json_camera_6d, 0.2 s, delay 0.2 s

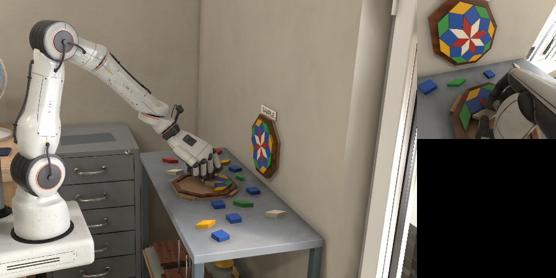R -10 131 1644, 18 82 55, 84 16 -52, 9, tips 24 44 155, 25 84 157, 9 64 89, -14 61 79, -31 60 72. Base. Camera 618, 3 -96 -28
{"arm": {"position": [-0.010, 0.131, 1.644], "rotation": [0.512, -0.551, 0.659, 0.840, 0.161, -0.518], "gripper": 0.009, "thumb": [0.024, 0.044, 0.155], "index": [0.025, 0.084, 0.157], "middle": [0.009, 0.064, 0.089], "ring": [-0.014, 0.061, 0.079], "little": [-0.031, 0.060, 0.072]}, "base": [0.000, 0.000, 0.000]}

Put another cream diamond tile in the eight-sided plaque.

{"arm": {"position": [-0.005, 0.134, 1.647], "rotation": [0.512, -0.550, 0.660, 0.840, 0.159, -0.519], "gripper": 0.009, "thumb": [0.024, 0.043, 0.155], "index": [0.025, 0.085, 0.157], "middle": [0.009, 0.064, 0.089], "ring": [-0.014, 0.062, 0.079], "little": [-0.030, 0.059, 0.073]}, "base": [0.000, 0.000, 0.000]}
